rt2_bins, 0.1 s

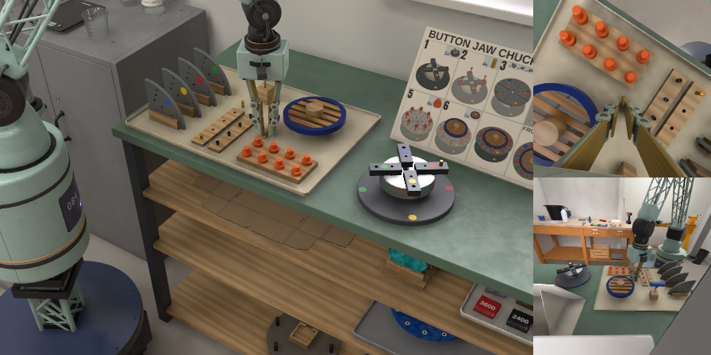R 650 167 30, 0 0 -100, -99 12 0, 16. Base. Camera 778 -1314 1025, -7 78 -62, 100 6 -4

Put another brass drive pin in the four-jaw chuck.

0 128 128 128 128 128 128 255 128 128 128
